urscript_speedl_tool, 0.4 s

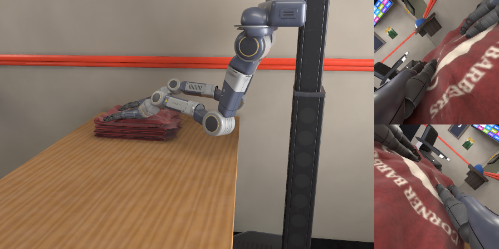R -230 487 1765, -33 94 -5, -93 -33 -15, 30, tips 56 104 75, 27 144 94, 5 154 101, -18 145 95, -39 123 85. L -269 488 1581, -33 94 11, 88 34 -32, 30, tips 56 -104 74, 27 -144 96, 6 -154 101, -17 -145 98, -40 -123 85. Base. Camera 1309, 0 28 96, 100 0 0

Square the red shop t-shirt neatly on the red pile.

speedl(in_tool([-0.004, -0.003, 0.002, 0.00, 0.00, 0.00]), a=5) # right
rq_move(183) # right
set_thumb([0.000, 0.000, 0.000]) # right
set_index([-0.002, -0.007, 0.011]) # right
set_middle([-0.001, -0.004, 0.000]) # right
set_ring([0.000, 0.003, 0.000]) # right
set_little([0.000, 0.000, 0.000]) # right
speedl(in_tool([-0.011, 0.002, 0.003, 0.00, 0.00, 0.00]), a=5) # left
rq_move(183) # left
set_thumb([0.000, 0.000, 0.000]) # left
set_index([0.000, 0.001, 0.003]) # left
set_middle([-0.001, 0.003, 0.001]) # left
set_ring([0.000, 0.000, 0.000]) # left
set_little([0.000, 0.000, 0.000]) # left
set_base([0.000, 0.000, 0.000])
